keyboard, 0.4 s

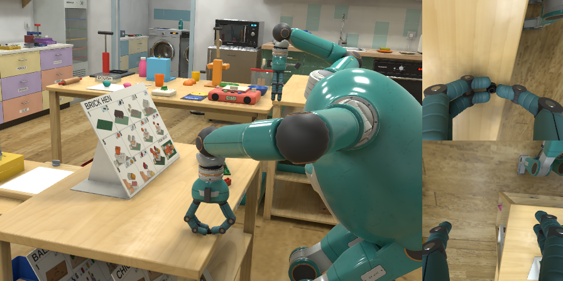R 271 307 1776, 0 100 -1, -13 -1 -99, 126, tips 0 -75 146, 12 74 147, -12 74 147. L 22 532 1022, 2 100 -1, 98 -2 -19, 7, tips 0 13 129, 12 -11 130, -12 -10 130. Base. Camera 1251, 1 28 96, 100 -5 0

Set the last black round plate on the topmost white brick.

L> r11 x7 middle 0 1 0
